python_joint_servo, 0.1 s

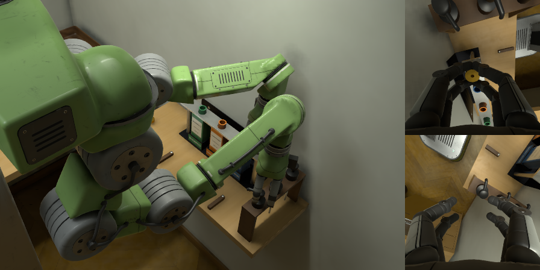R joints 10 -30 87 57 119 149 79, 450 -261 229, 0 0 -100, 87 50 0, 56, tips 18 -36 146, 18 36 146, -18 36 146, -18 -36 146. L joints -32 52 10 33 141 117 158, 596 -122 186, 0 0 -100, -97 26 0, 0, tips 19 5 145, 18 -6 145, -18 -5 145, -18 6 145. Torso joints 834. Base. Camera -161 -617 1089, 51 49 -71, 73 -69 5
right.servo_j([0.168, -0.516, 1.511, 0.986, 2.074, 2.606, 1.386])
right.gripper.move(0.056)
right.move_thumb(0.018, -0.036, 0.146)
right.move_index(0.018, 0.036, 0.146)
right.move_middle(-0.018, 0.036, 0.146)
right.move_ring(-0.018, -0.036, 0.146)
left.servo_j([-0.556, 0.905, 0.174, 0.579, 2.457, 2.037, 2.750])
left.gripper.move(0.000)
left.move_thumb(0.019, 0.005, 0.145)
left.move_index(0.018, -0.006, 0.145)
left.move_middle(-0.018, -0.005, 0.145)
left.move_ring(-0.018, 0.006, 0.145)
torso.move(0.834)
base.move(0.000, 0.000, 0.000)

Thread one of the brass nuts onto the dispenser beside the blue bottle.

right.move_index(0.018, 0.037, 0.146)
left.servo_j([-0.555, 0.907, 0.167, 0.577, 2.462, 2.028, 2.754])
left.move_thumb(0.019, -0.005, 0.140)
left.move_index(0.018, 0.010, 0.137)
left.move_middle(-0.018, 0.010, 0.137)
left.move_ring(-0.018, -0.010, 0.137)
